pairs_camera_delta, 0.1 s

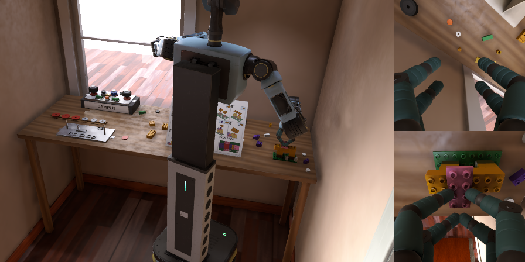R 464 64 1918, -8 94 32, 98 13 -15, 14, tips 19 -14 130, 19 16 131, -19 6 128, -19 -5 128. L 79 -344 2144, -5 86 51, -92 16 -37, 47, tips 19 31 131, 19 -32 131, -19 -31 131, -19 31 131. Base. Camera 1904, 5 -86 -50

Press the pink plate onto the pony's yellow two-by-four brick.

R: position x=-1 y=+4 z=+3 rotation rx=-0.1 ry=-0.2 rz=-0.7 grip=-14 thumb thumb_x=+0 thumb_y=+12 thumb_z=-5 index index_x=+0 index_y=-20 index_z=-9 middle middle_x=+0 middle_y=-11 middle_z=-6 ring ring_x=+0 ring_y=+11 ring_z=-6 | L: position x=+0 y=+0 z=+0 grip=+1 thumb thumb_x=+0 thumb_y=-1 thumb_z=+0 index index_x=+0 index_y=-1 index_z=+0 middle middle_x=+0 middle_y=+0 middle_z=+0 ring ring_x=+0 ring_y=+0 ring_z=+0 | base forward=+0 left=+0 turn_left=+0.0
